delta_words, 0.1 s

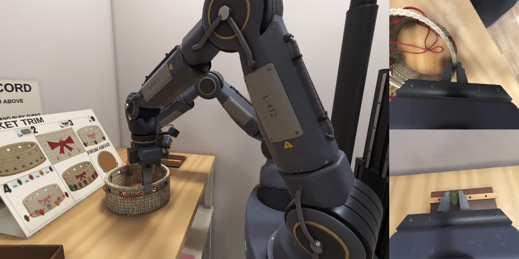R -151 308 960, 16 71 69, 97 0 -22, 21. L -131 262 498, 0 100 0, 50 0 -87, 11. Base. Camera 347, 0 20 98, 100 -1 0

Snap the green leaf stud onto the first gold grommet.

R up 9 away 1 tipaway 0 close 20 L right 0 tipaway 0 close 11 B500500500
